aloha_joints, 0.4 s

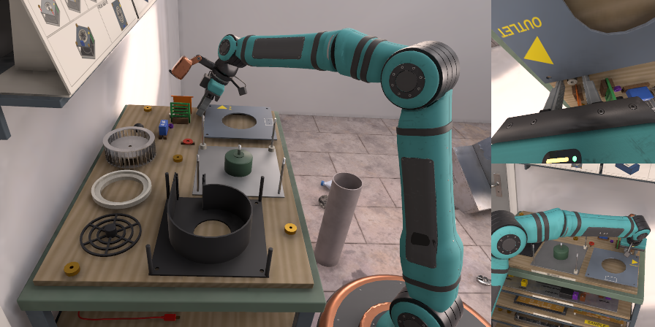R joints 41 16 89 24 58 -58, 730 -486 32, 46 5 -88, -12 99 0, 34. Camera 528 585 560, 3 -83 -56, -99 -8 7
[0.722, 0.280, 1.546, 0.421, 1.013, -1.012, 0.31]

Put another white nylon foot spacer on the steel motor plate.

[0.723, 0.282, 1.544, 0.421, 1.017, -1.012, 0.10]
